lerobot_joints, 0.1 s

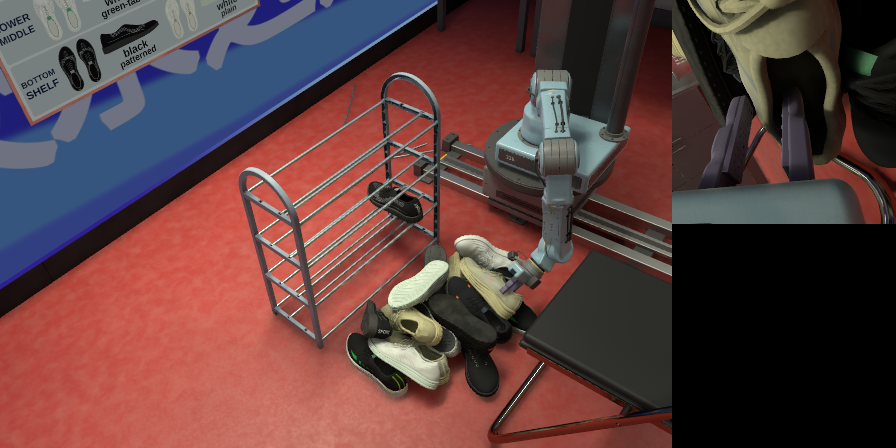R joints -30 80 6 104 -144 72 64, 546 172 115, 73 -35 -59, -58 16 -80, 24. Torso joints 9. Base. Camera 1731 731 1593, -50 -54 -67, -66 74 -10
{"j1.pos": -29.5, "j2.pos": 80.1, "j3.pos": 6.0, "j4.pos": 104.3, "j5.pos": -143.6, "j6.pos": 71.8, "j7.pos": 64.5, "grip.pos": 34, "t1.pos": 8.5, "forward.pos": 0.0, "left.pos": 0.0, "turn_left.pos": 0.0}

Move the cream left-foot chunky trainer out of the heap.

{"j1.pos": -29.4, "j2.pos": 79.9, "j3.pos": 6.1, "j4.pos": 104.5, "j5.pos": -143.6, "j6.pos": 71.7, "j7.pos": 64.4, "grip.pos": 2, "t1.pos": 8.5, "forward.pos": 0.0, "left.pos": -0.1, "turn_left.pos": 0.0}
